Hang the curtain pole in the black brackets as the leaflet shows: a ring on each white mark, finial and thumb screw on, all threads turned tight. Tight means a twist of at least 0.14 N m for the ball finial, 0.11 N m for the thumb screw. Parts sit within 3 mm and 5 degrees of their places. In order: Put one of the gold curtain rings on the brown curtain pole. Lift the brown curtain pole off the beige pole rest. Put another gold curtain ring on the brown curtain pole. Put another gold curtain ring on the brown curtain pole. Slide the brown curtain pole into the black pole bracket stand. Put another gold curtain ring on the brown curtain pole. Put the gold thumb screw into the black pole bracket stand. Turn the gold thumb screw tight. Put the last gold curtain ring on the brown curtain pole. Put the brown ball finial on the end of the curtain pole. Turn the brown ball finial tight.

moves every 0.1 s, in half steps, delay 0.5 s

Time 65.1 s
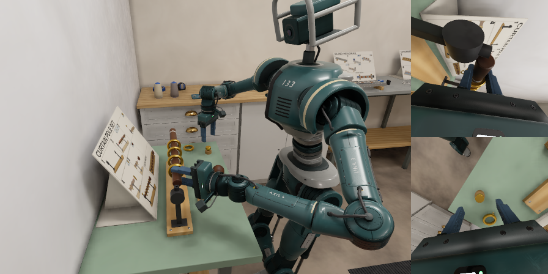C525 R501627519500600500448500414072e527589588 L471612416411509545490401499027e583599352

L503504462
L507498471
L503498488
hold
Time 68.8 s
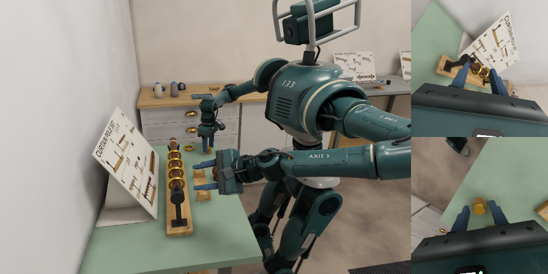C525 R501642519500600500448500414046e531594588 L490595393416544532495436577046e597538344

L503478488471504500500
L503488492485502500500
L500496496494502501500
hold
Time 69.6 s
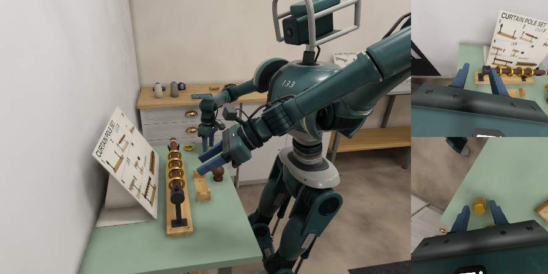C525 R501642519500600500448500414046e531594588 L493580385418557504504499600046e596504365

L500502500
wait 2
R500500500500498500470
hold
R500500500500500500500
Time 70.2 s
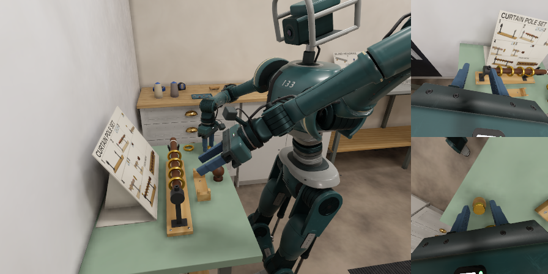C525 R501642519500600500448500414046e531594588 L493581385418557504505499600046e596504365

hold
hold
hold
hold
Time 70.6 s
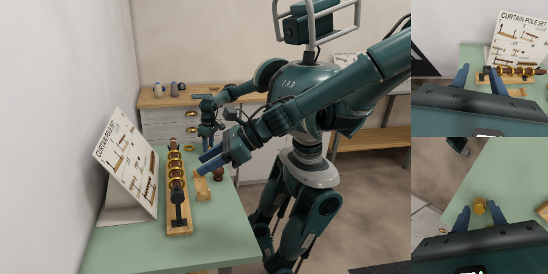C525 R501642519500600500449500414034e531594588 L493581385418557504505499600046e596504364

R500486500
R500464500
R496448495
R492442488e473482488
R482438469e452472475
R470434448e430460457
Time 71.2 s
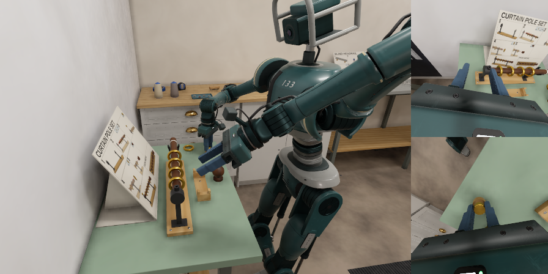C525 R501642519500600500449500414024e531594588 L493581385418557504505499600046e596504364

R459432433e419448442 L500500500
R456432426e421438435
R454432422e428424436
R452434423e438416434
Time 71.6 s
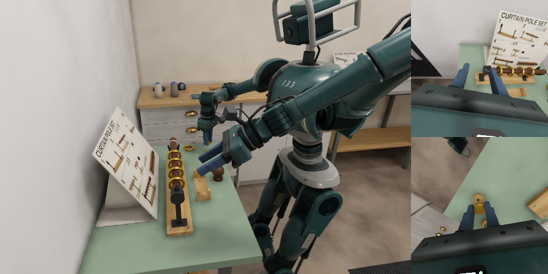C525 R500631517500600500449500414024e525589585 L493581385418557504504499600046e596504364

R451438419e448420427 L500500500
R449444415e456428417
R448450412e463440411
R445460411e472460407
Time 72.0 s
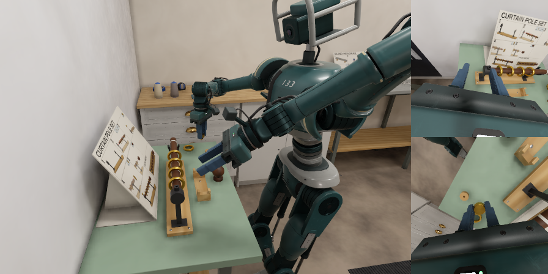C525 R492618504500600500449500414024e512580575 L493581385418557504504499600046e596504364

R443468407499500503500e478474396
R442476405e486478395
R444484404
R444488404
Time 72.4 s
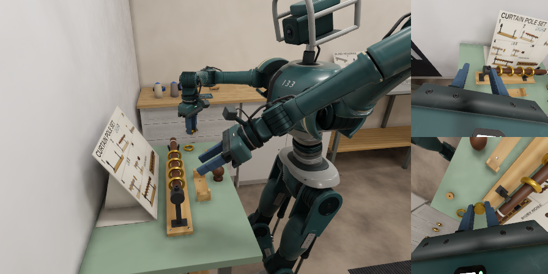C525 R482605487501600500449501414024e500563558 L493580385418557504504500600046e595504364

R450496417
R461496436
R477498462
R490500487
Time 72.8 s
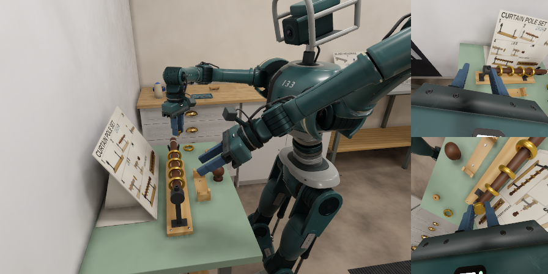C525 R469597464501600500449501414024e495554530 L493580385418557504504500600046e595504364

R497502499
hold
hold
B500500505
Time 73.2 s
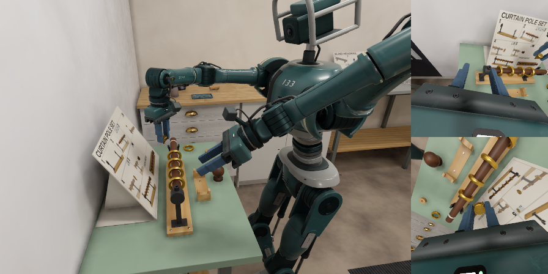C525 R460596448500600500449501414024e498552511 L493581385418557504504499600046e595504364

B500501518
R500500500 B501503535
B502504551
B502505561
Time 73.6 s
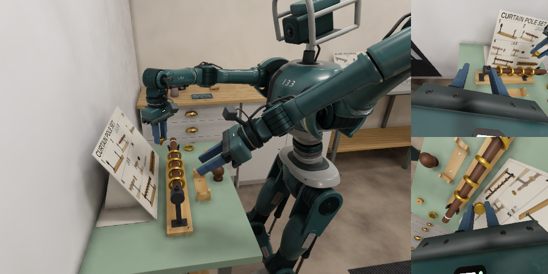C525 R459596447500600500449500414024e498552511 L493581385418557504505499600046e595504364

B502505566
B502505566
B502504560
B502503548
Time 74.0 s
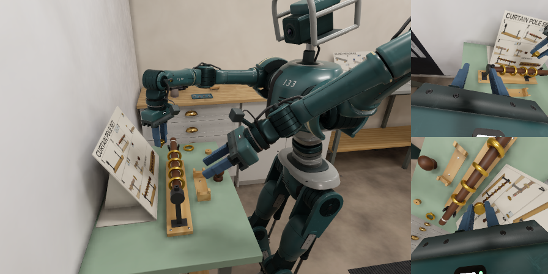C525 R461596440500600500454500411024e496552505 L498580379418557500499500600046e601504364

B501502533
B500501516
hold
hold
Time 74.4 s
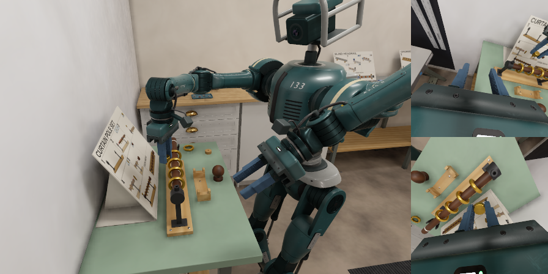C525 R470596413500600500471500404024e492552484 L518581360419557484480499598046e622504365

hold
hold
hold
R501514502
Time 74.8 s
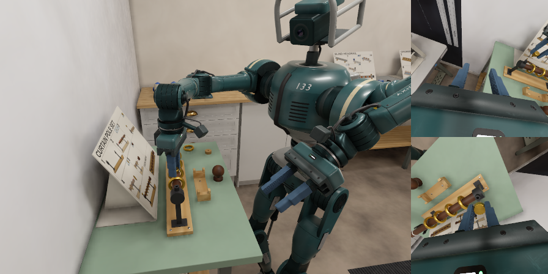C525 R478596398500600500482500402024e492552472 L531581352422557476470499595046e634504367

R503526503
R504532505
R504532505499500498500
R502526504
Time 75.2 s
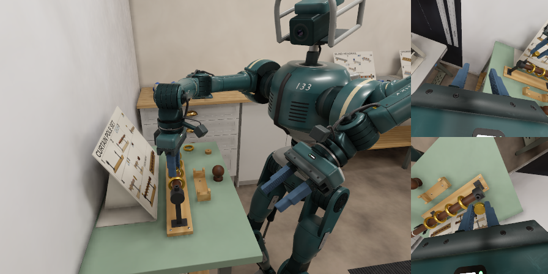C525 R477596399500600500481500402024e492552472 L531581352422557476470499595046e634504367

R501518502
R500514500
R500514500
hold
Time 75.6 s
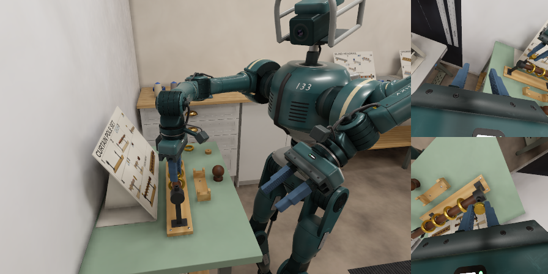C525 R478602400500600500481500402024e490556474 L531581352422557476470499595046e634504367

hold
R502502499
hold
hold
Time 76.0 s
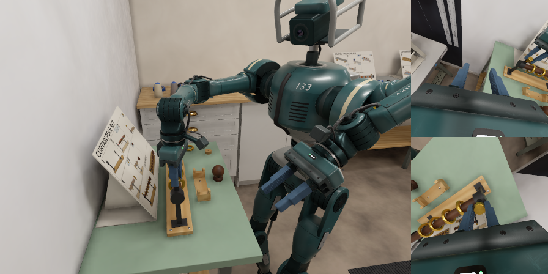C525 R478605400501600500481500402024e490557474 L531581352422557476470499595046e634504367

R501502497500546500500
R501502497500594500500
R501502497498612501500
R499502498498614501500
R498502496500614500500
R498502496500614500500
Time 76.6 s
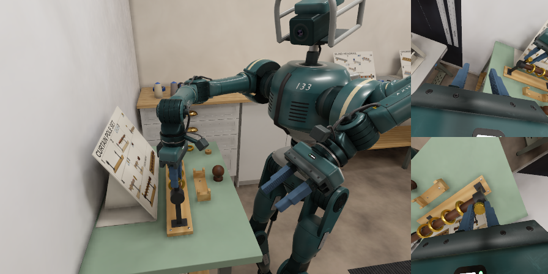C525 R478606400501600499478500403024e490558474 L531581352422557476470499595046e634504367

R498502496498614501500
R497502499498612501500
R497502499499614503500
R497502499499614503500
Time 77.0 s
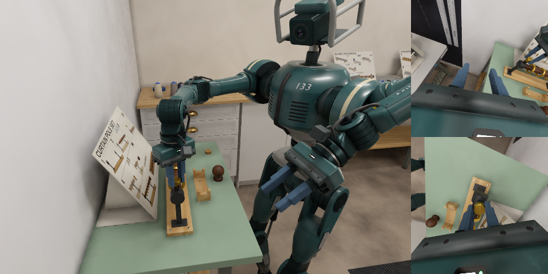C525 R478606400500600499419500441024e490558474 L531581352422557476470499595046e634504367

R497502499499614503500
R497502499498614501500
R498502501500614500500
R498502501500614500500
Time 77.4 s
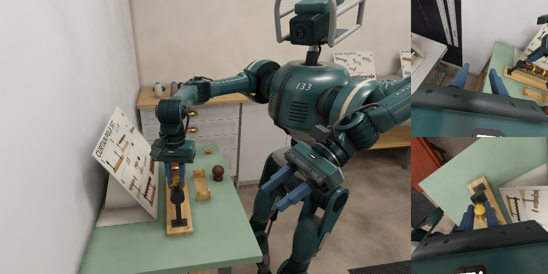C525 R478606400501600500402501522024e490558474 L531581352422557476470499595046e634504367

R498502501498614501500e498510501 Le500500500
R498502501501614502500
R498502501501614502500
R499502503498614501500
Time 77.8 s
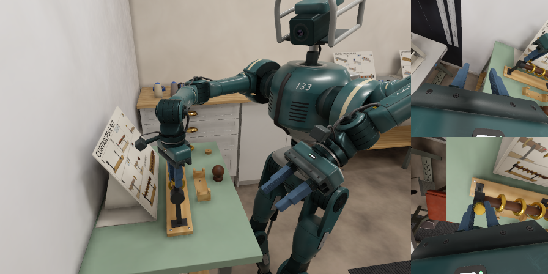C525 R477606400501600499461501592024e490558474 L531581352422557476470499595046e634504367

R499502503498614501500
R501500502500606500500
R501498502500566500500
R498494501501524502500
